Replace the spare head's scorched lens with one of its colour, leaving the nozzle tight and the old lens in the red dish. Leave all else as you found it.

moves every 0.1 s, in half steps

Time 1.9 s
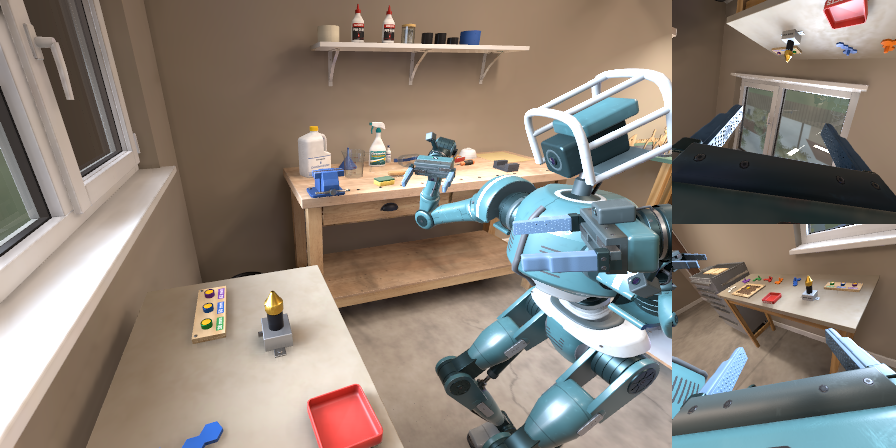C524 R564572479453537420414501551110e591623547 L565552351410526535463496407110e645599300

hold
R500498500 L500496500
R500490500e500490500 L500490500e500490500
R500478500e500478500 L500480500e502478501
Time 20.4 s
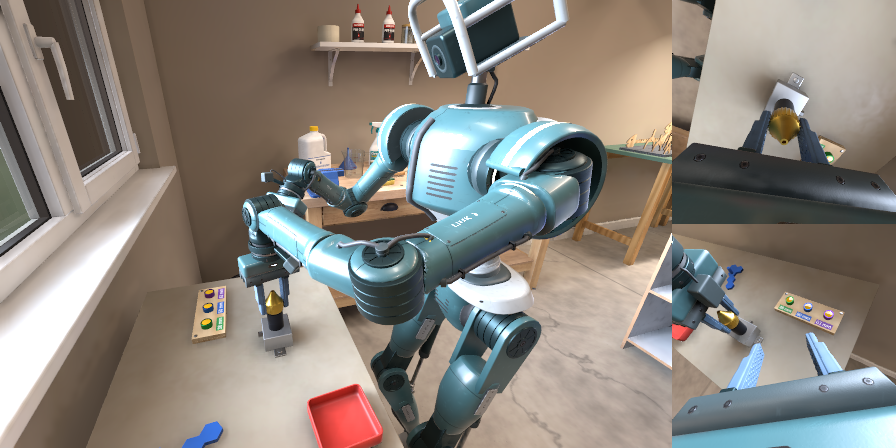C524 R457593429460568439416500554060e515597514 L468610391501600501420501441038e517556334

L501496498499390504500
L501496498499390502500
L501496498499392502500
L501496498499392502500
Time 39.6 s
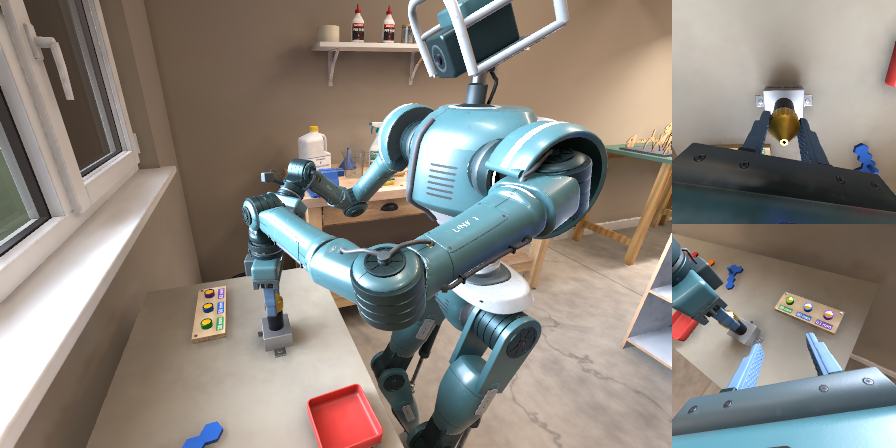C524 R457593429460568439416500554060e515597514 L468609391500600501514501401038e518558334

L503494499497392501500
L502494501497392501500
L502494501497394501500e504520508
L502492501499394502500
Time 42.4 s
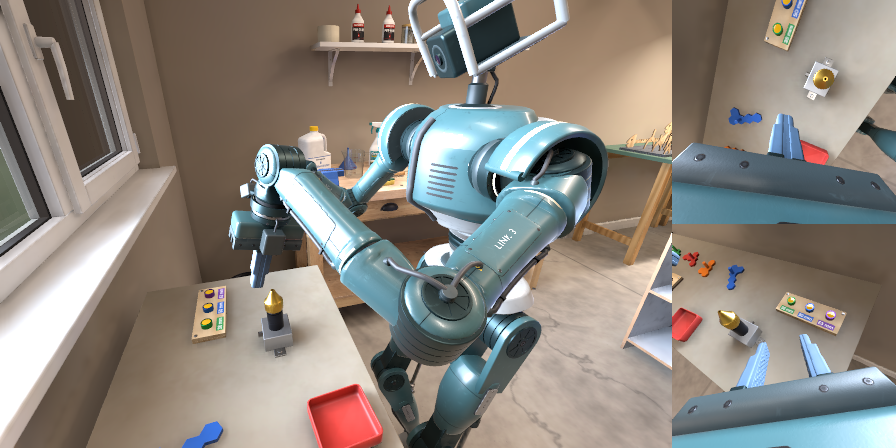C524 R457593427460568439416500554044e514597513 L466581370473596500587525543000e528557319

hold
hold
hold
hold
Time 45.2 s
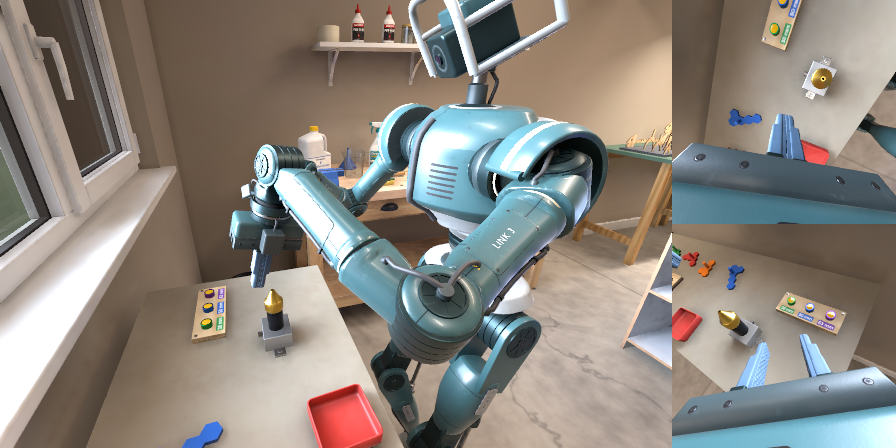C524 R457593427460568439416500554044e514597513 L466582372475597500589524539004e527557320

L503518533496524488540
L503520539493530485540
L504522542494532483540e474492531
L504524542496532482532e476480525
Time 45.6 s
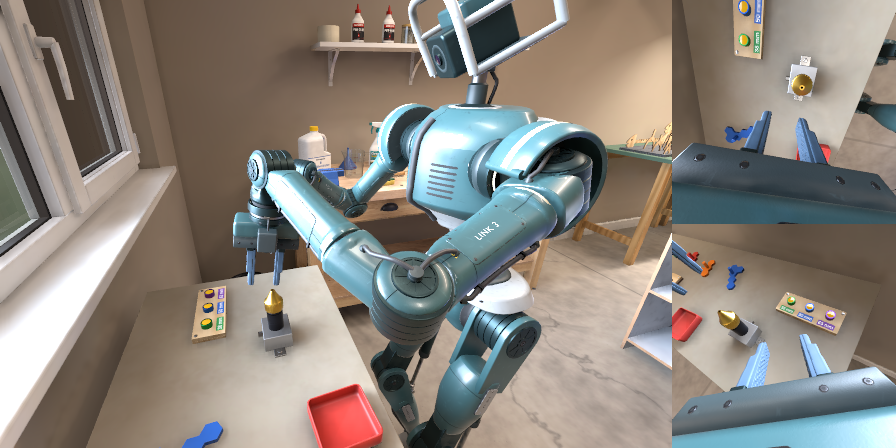C524 R457593428460568439416500554044e514597513 L467587381487599500598513516040e522556326

L503522539495532483500e474478529
L503522537497534486500e477480528
L503524531499536487500e484482520
L502524522500536489500e487492519
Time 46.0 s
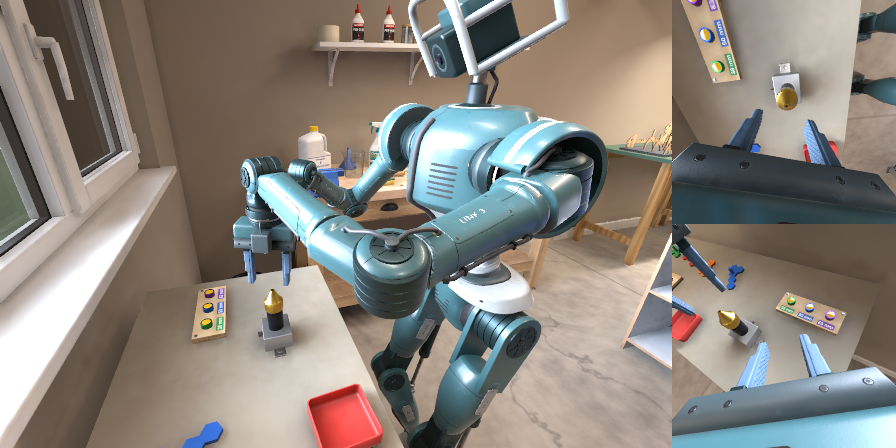C524 R457593428460568439416500554044e514597513 L467592388497600500599503489058e517552332

L500524517500536494500e493502512
L502526511500536496500
L502526507499538497500
L499526502500538500500
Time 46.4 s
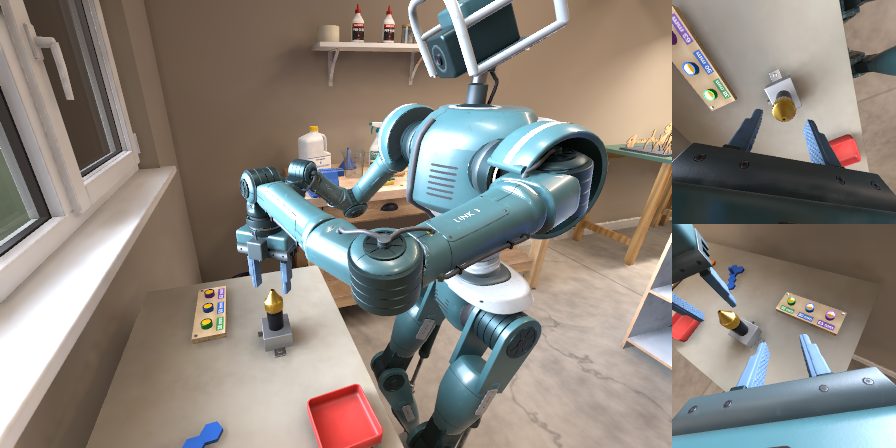C524 R457593428460568439416500554044e514597513 L468598391500600500592500461058e516553334

L500528500500536500500
L501526498500534500500
L500520500500528500500
L500514500500520500500
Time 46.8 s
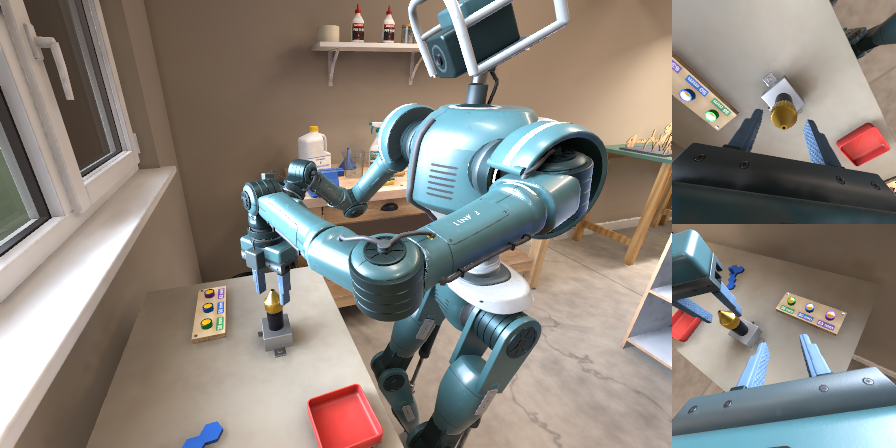C524 R457593427460568439416500554044e514597513 L468603391500600499581500441058e517554334

L500506500500510500500
hold
hold
L500512500
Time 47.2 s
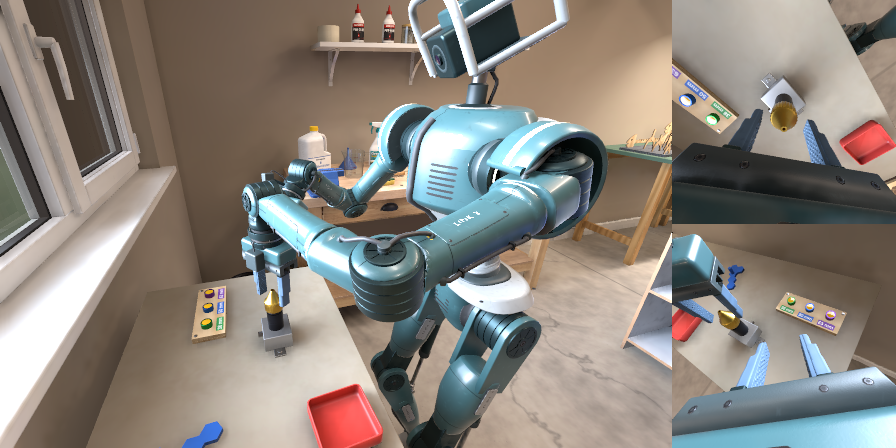C524 R457593427460568439416500554044e514597513 L468603391500600500579500439058e517555334

L500526500
L500530500
L500524500
L502514501
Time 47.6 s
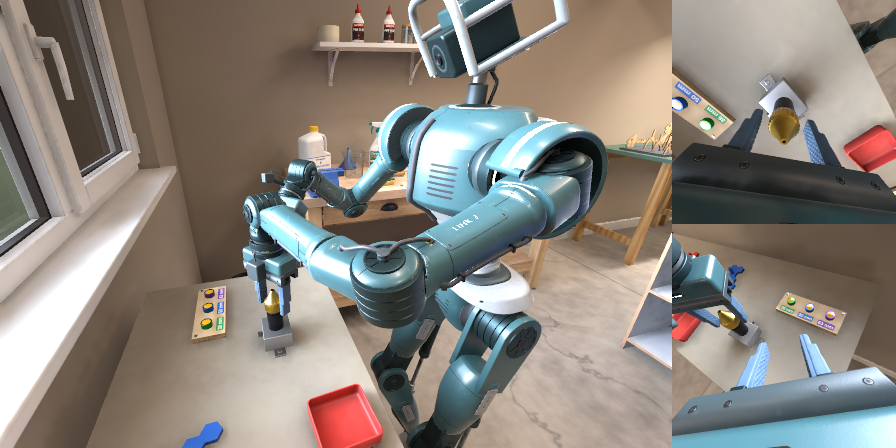C524 R457593428460568439416500554044e514597513 L468609391500600500579500439058e517557334

hold
L500500500
hold
L500500500500500500460
L500500500500500500460
L500500500500500500460
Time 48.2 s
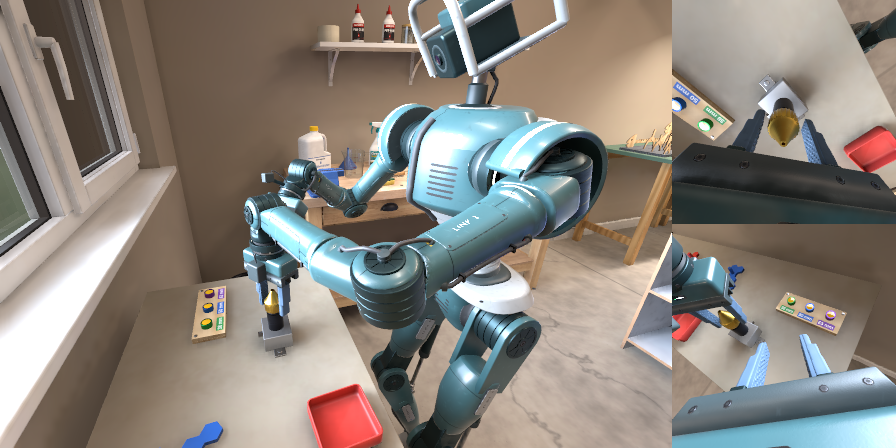C524 R457593427460568439416500554044e514597513 L468609391500600499579500439048e518558334

L500500500500500500460
L500500500500500500461
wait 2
L500498500
L500498500500496500500
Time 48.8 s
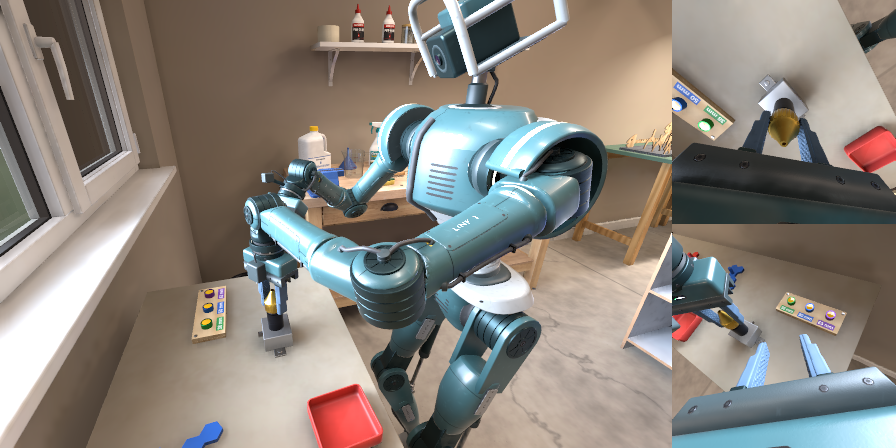C524 R457593428460568439416500554044e514597513 L468610391500600500579500439038e518558334

L500496500500474500500
L500496500500448500500
L499496497500418500500
L500496500500400500500
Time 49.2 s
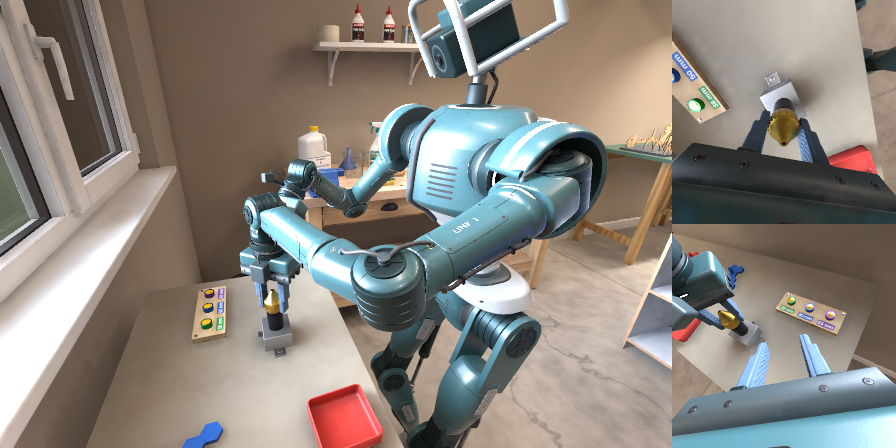C524 R457593427460568439416500554044e514597513 L468609391500600500592500462039e518559334

L500496500500394500500
L499496502500398500500
L499496502499436502500
L499496502500476500500
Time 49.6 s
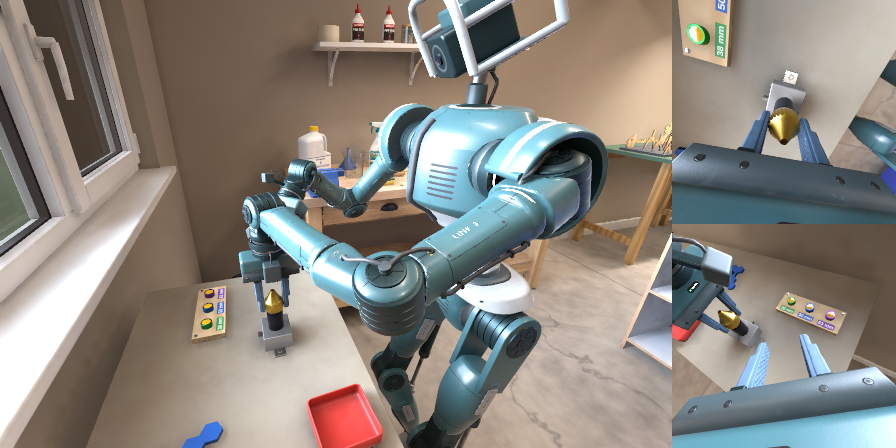C524 R457593427460568439416500554044e514597513 L468609390501600500595499533039e518561335

hold
hold
L500498500499524502510
L500498500500556500509
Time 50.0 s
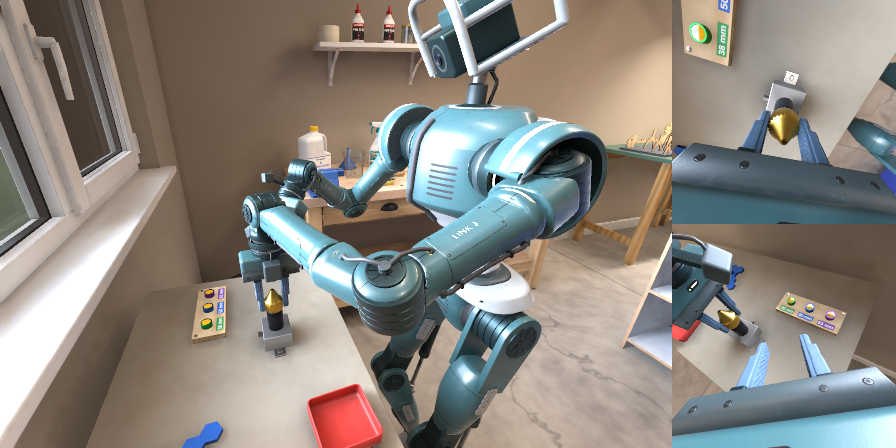C524 R457593427460568439416500554044e514597513 L468609391500600500595500530042e518561335

L501502498501582498500
L501502498501600498500
L500500500500606500500
L502502501500608500500
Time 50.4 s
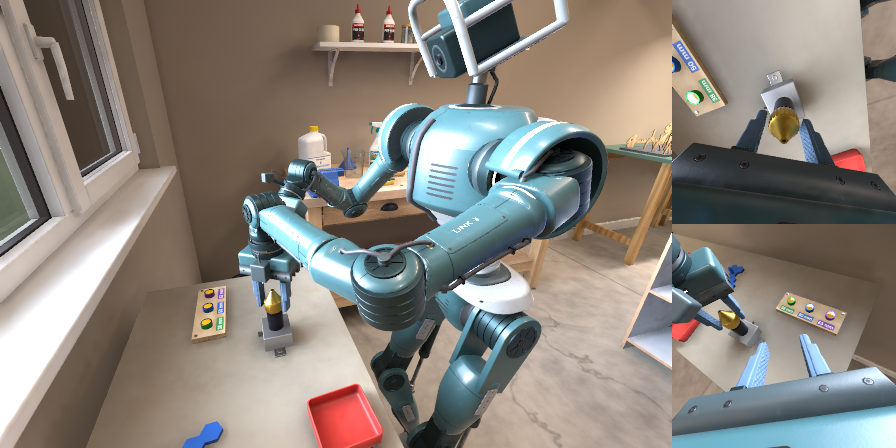C524 R457593427460568439416500554044e514597513 L468609391500600500592500460047e518558334

L500502500500610500500
L500500500499610497500
L500500500499610497500
L500500500500610500500
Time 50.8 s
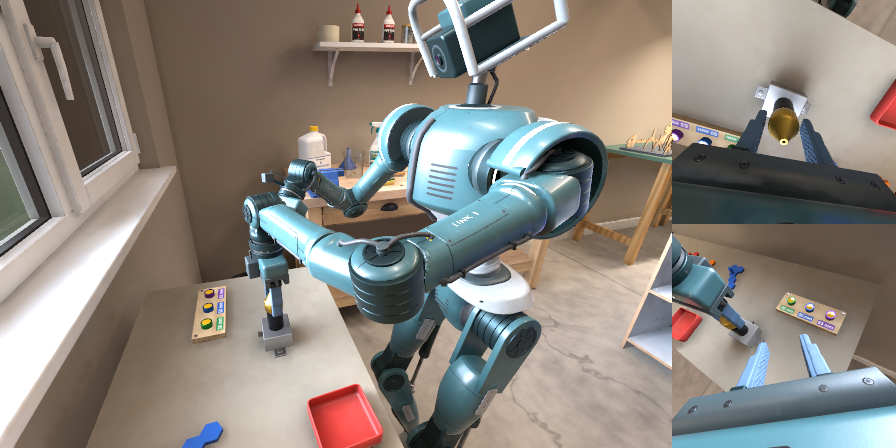C524 R457593428460568439416500554044e514597513 L468609391500600500532499405047e517555334

L500500500501608498500
L500500500501608498500
L498500499500610500500
L500502500500610500500
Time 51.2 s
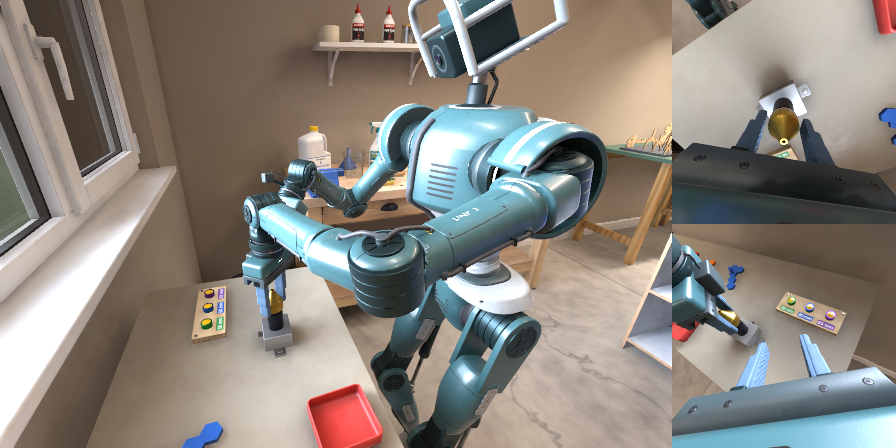C524 R457593428460568439416500554044e514597513 L468609391500600500461500408047e517552333

L500502500501610498500
L500500500501608498500
L500500500500608500500
L500500500500610500500
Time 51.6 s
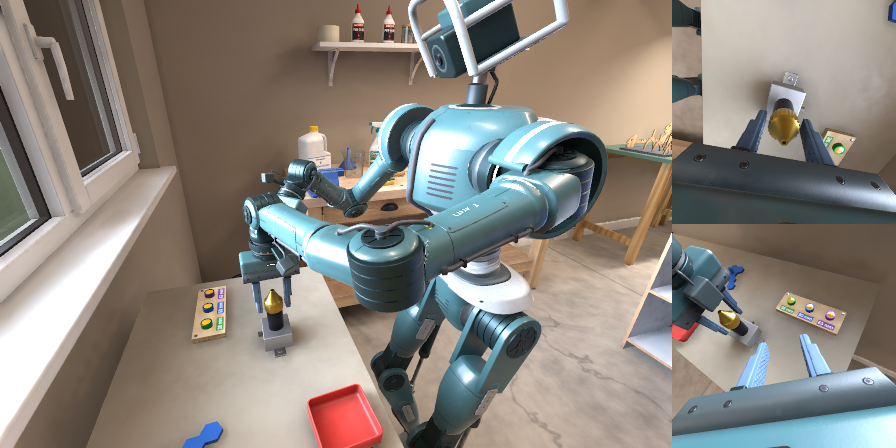C524 R457593428460568439416500554044e514597513 L468609391500600500403500477047e516550333

L500500500498610499500
L501500498499608497500
L500500500501610498500
L500500500501608498500
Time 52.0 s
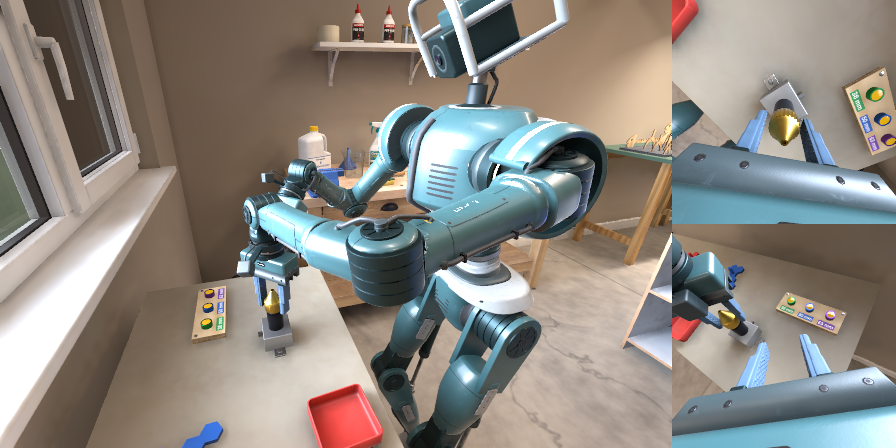C524 R457593428460568439416500554044e514597513 L468609391500600500418500557047e516548333

L500502500500608500500
L500502500500610500500
L500500500499610497500
L500500500499602497500
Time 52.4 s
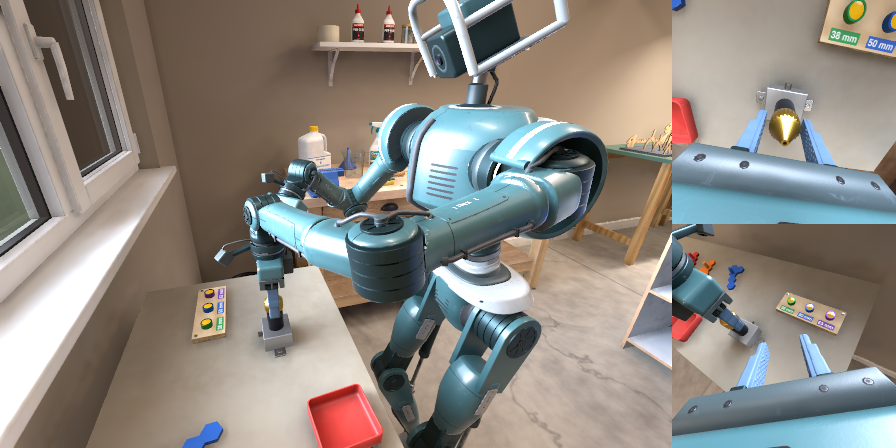C524 R457593427460568439416500554044e514597513 L468609391500600500487500599047e516547333

L500500500500562500500
L500500500500522500500
hold
hold
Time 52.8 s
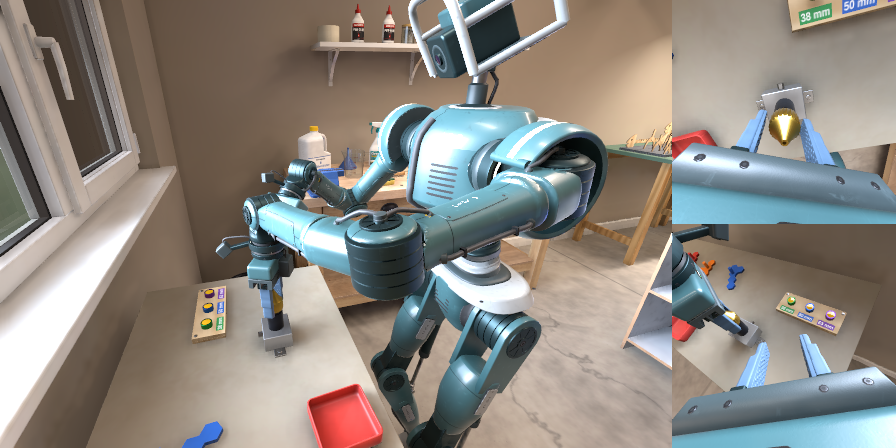C524 R457593427460568439416500554044e514597513 L468609391500600500516500599047e516546333

L500500500500472500460
L500500500500442500460
L500500500499418502460
L500498500499400502461
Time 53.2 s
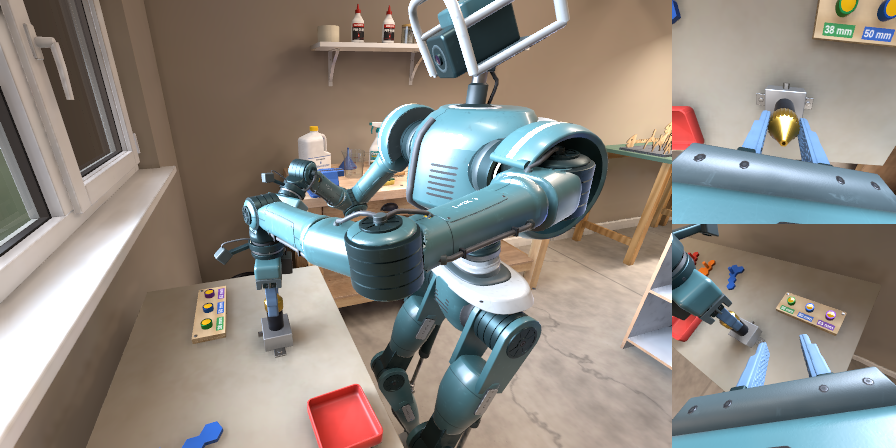C524 R457593428460568439416500554044e514597513 L468609391500600500486500599039e516547333

L500498500501392503500
L500498500501390503500
L500498500500392500500
L500498500500390500500
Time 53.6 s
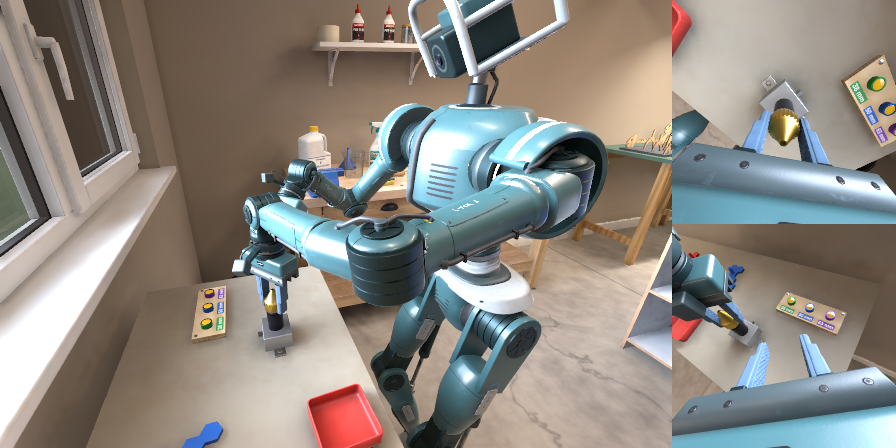C524 R457593427460568439416500554044e514597513 L468609391500600500413500549038e516549333

L500500500499390502500
L500498500501390503500
L500498500501392503500
L500498500500392500500
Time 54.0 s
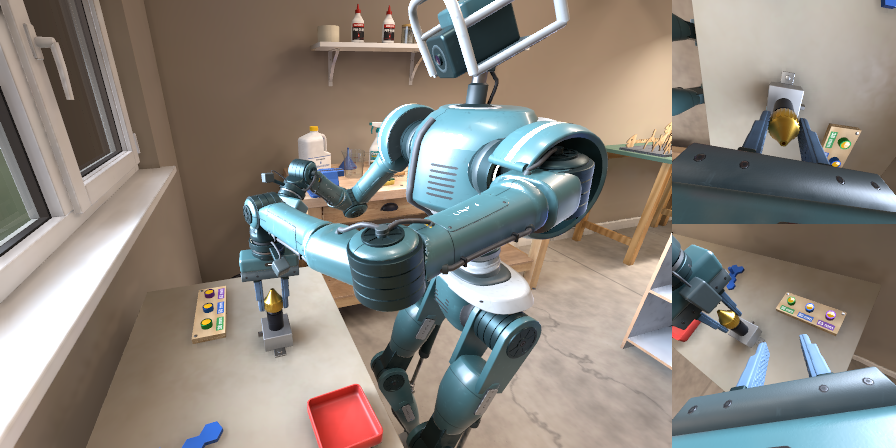C524 R457593427460568439416500554044e514597513 L468609391500600500403500478038e516550333

L500498500500392500500
L499500502499392502500
L500500500499390502500
L500498500499390502500
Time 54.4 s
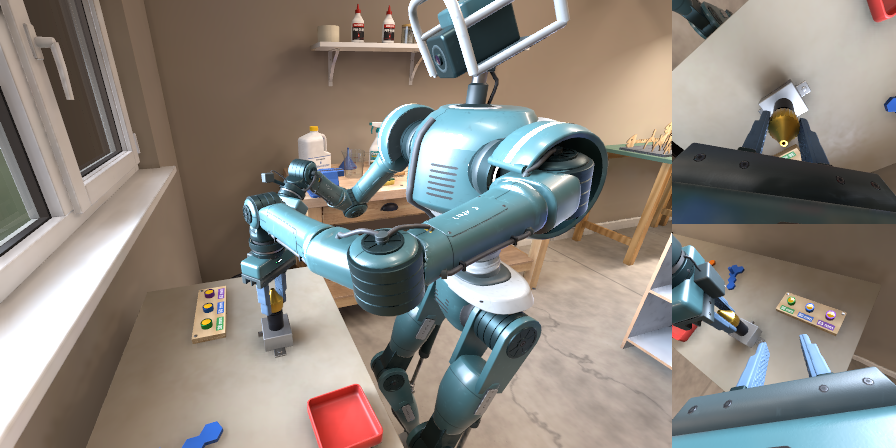C524 R457593427460568439416500554044e514597513 L468609391500600500460500408038e517552333

L500498500499392502500
L501498503502392501500
L499498502502390501500
L500498500499390502500
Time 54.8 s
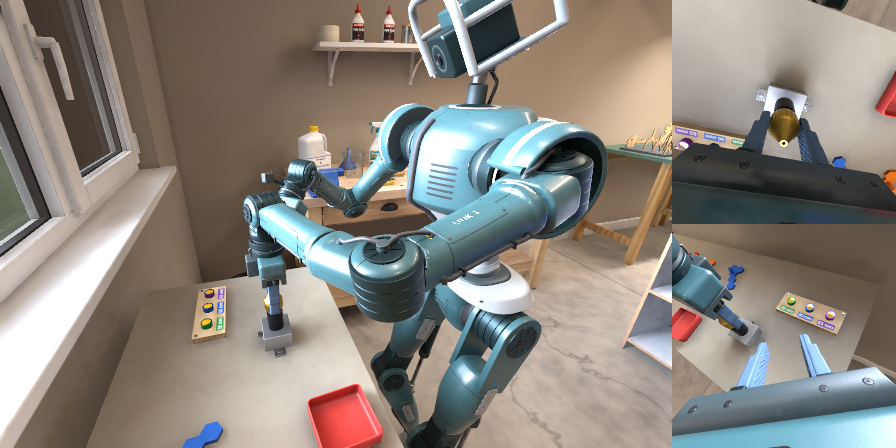C524 R457593427460568439416500554044e514597513 L468608391500600500541500409038e517555333

L500500500499392502500
L500500500500392500500
L500498500500390500500
L501498503499390502500
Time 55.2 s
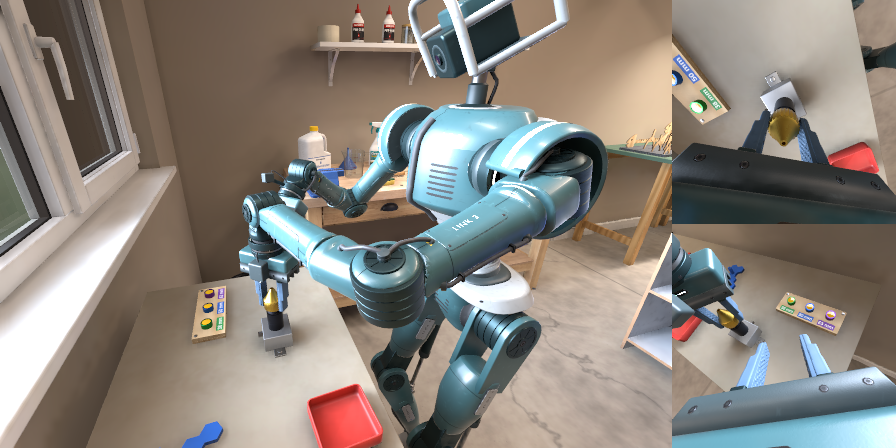C524 R457593427460568439416500554044e514597513 L468608391500600500591500459038e517558334

L501498503499392502500
L500498500502398501500
L501500498500436500500
L498500499500478500500
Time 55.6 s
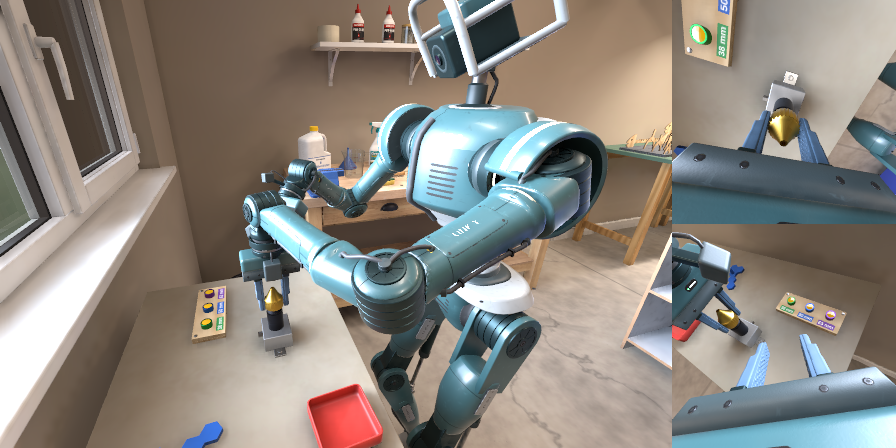C524 R457593428460568439416500554044e514597513 L468608391500600500594500534038e518560335

hold
hold
L503490499500494500500
L501478496500486500500
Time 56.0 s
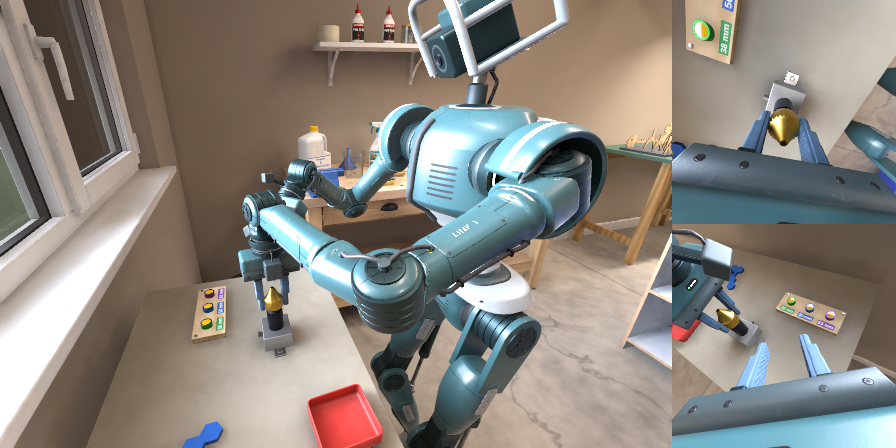C524 R457593427460568439416500554044e514597513 L468608391500600500592500539038e518560335

L500450494499488502500
L499426491499492504500
L498420470500498511500
L495426445501502522500
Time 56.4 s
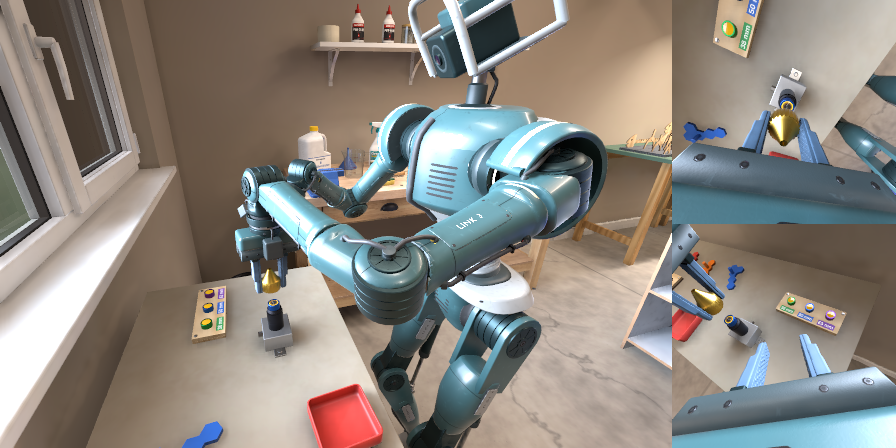C524 R457593428460568439416500554044e514597513 L467594387496600500589504545038e518554331

L494436423498504529500
R501500496 L493442414496506533500
R509500482 L491446414498506533500
R519502460503500499500 L491446414498504533500
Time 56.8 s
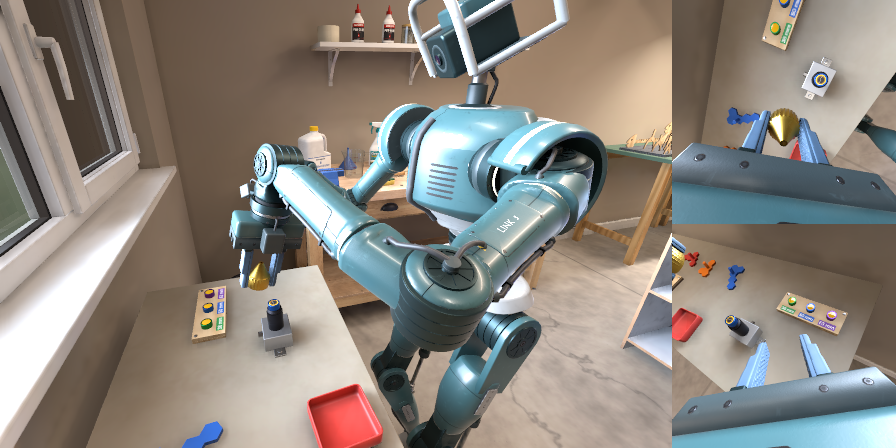C524 R458593426460568439416500554044e514597512 L466580369472596499587526542038e529549315

R529504434503498499500 L490446411498504533500
R535504417503498499500 L492446412498504533500
R539504412503500497500 L493446414496504533500
R538506409503498497500 L494448419496504533500
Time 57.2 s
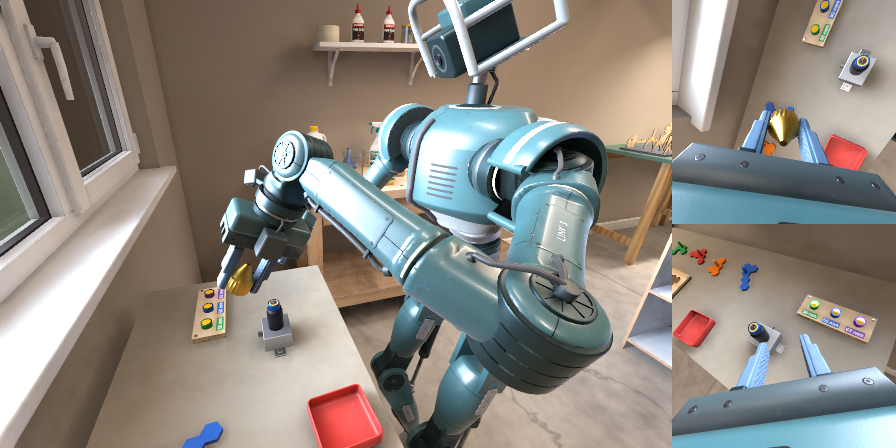C524 R464593411462570440416500554044e509600497 L464570352450587499580546539038e545547303

R529514415503498499500e492512423 L496460437497502526500
R519522424503500499500e501510432 L497472456498502518500
R506524444e504506455 L497484480
R496524464500498500500
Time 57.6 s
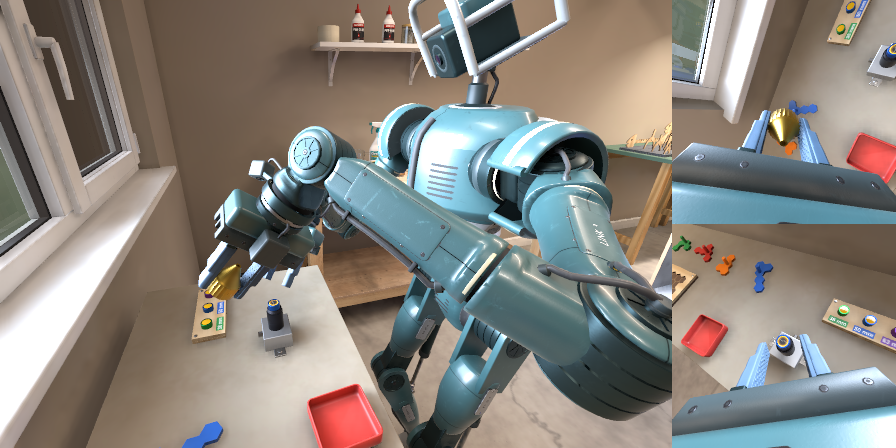C524 R469598392463572441415500553044e508602483 L463561339436577498571560537038e554546298

R495516485
hold
R500500500
hold
R500502500
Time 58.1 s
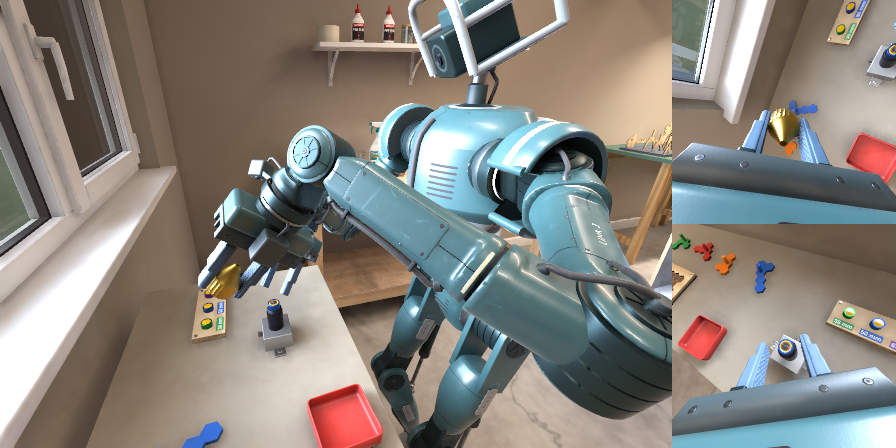C524 R469600390463572441415500552044e509602482 L463561339436577498571560537038e554546298

R499508497 L500500500
R496518494
R496522492
R497522490
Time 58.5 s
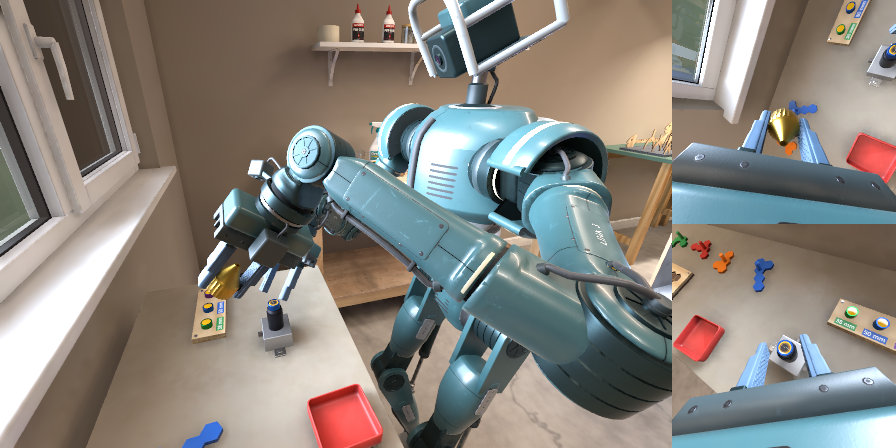C524 R468603389463572441415500552044e509603482 L463561339436577498571560537038e554547298

R497520490
R496518492
hold
hold
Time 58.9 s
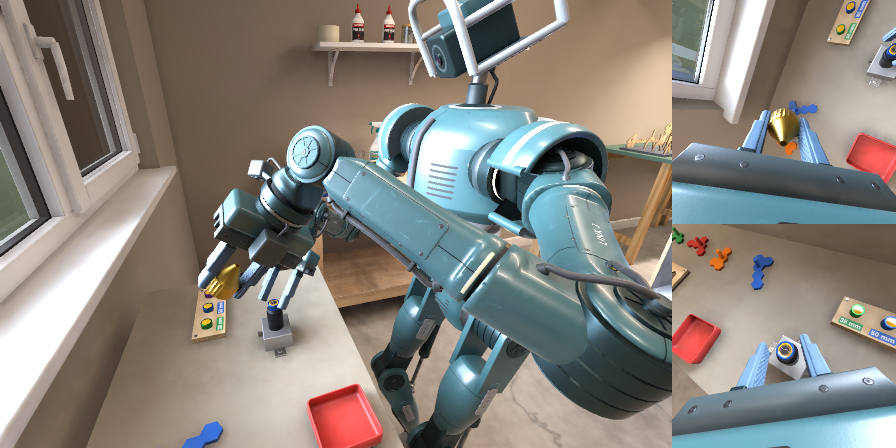C524 R467606388464572441415500552044e510604482 L463561339436577498571560537038e554547298

R500500500
hold
R500500500500500500475
hold
hold
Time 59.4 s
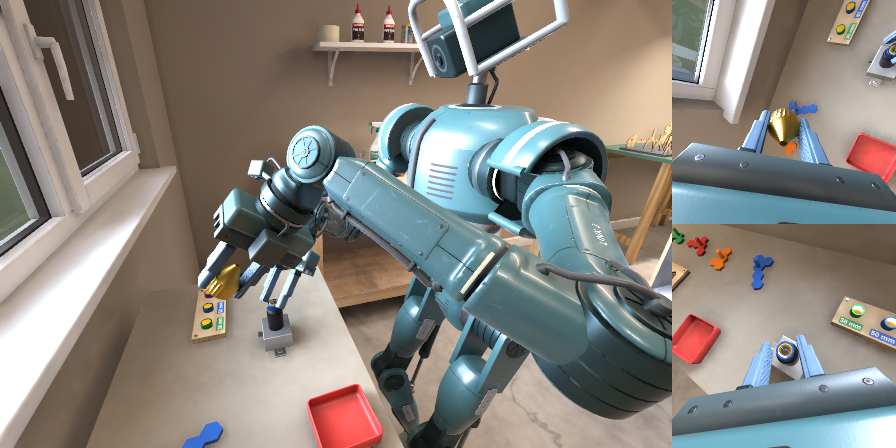C524 R467606388463572441415500552030e510604482 L463561339436577498571560537038e554547298

hold
hold
hold
R500498500
R500486500
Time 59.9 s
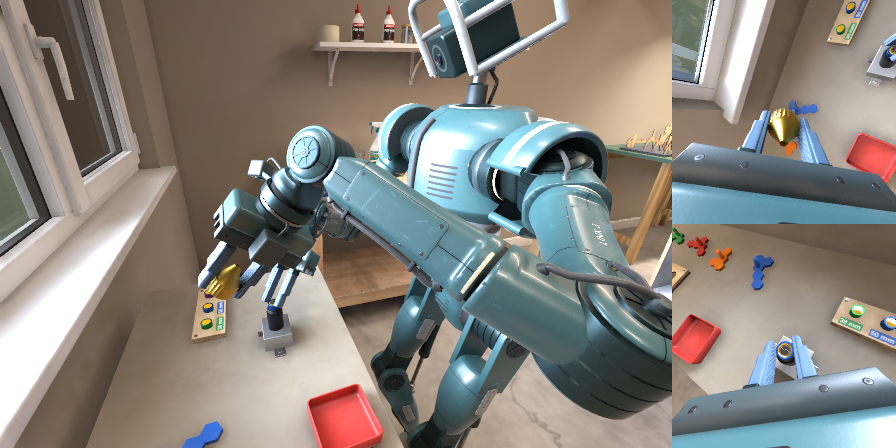C524 R467606388463572441415500552024e510603482 L463561339436577498571560537038e554547298

R503474497
R518474475500494500500
R535482451501486498500
R551494431500482500500
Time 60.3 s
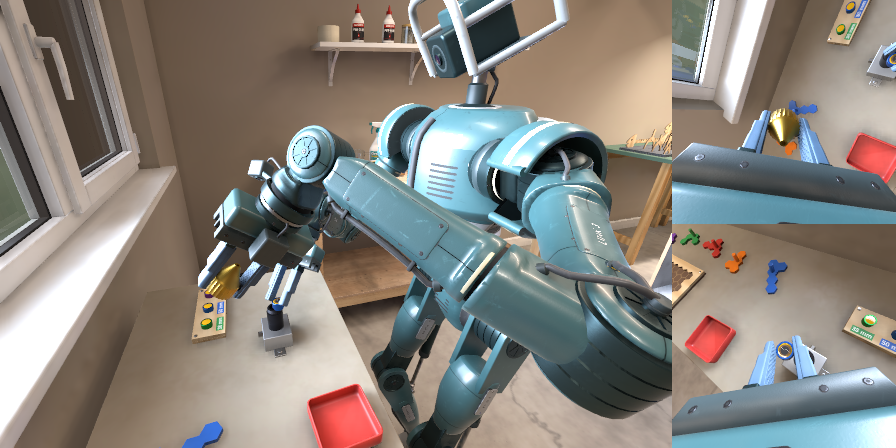C524 R472601380468572439412500547024e508602477 L463561339436577498571560537038e554547298

R561506420500478500500
R563510415500476500500e509498441
R564512413500474500500e513496441
R563514417498476499500e513494443
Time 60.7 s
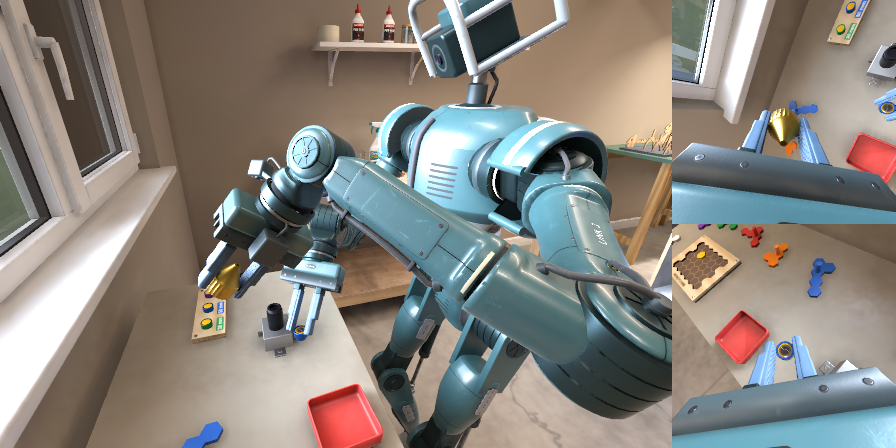C524 R485603364478572435405500532024e509601464 L463561339436577498571560537038e554546298

R561518420498478499500e509490448
R558524423500480500500e492482459
R554532428500482500500e489478462
R549540435500484500500e489478466
